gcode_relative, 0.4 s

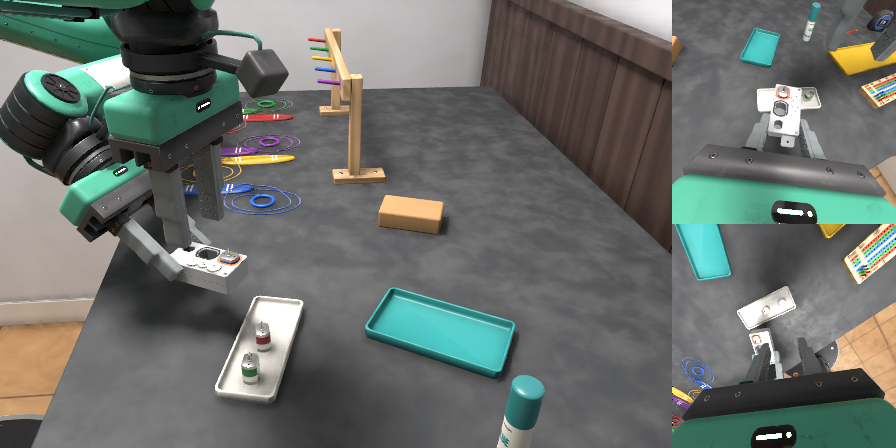R 494 -190 179, 1 -1 -100, -55 -83 0, 40. L 469 -108 88, 64 -43 -64, -56 -83 0, 41. Camera 539 -631 432, 15 84 -52, 98 -18 1

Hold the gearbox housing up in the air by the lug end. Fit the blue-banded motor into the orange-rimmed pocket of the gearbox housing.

T1 G91 G1 X0.2 Y-77.0 Z15.9 A0.4 B-0.1 C0.0 S40.0
T2 G91 G1 X83.2 Y-20.8 Z-2.3 A0.2 B0.2 C-0.7 S31.5
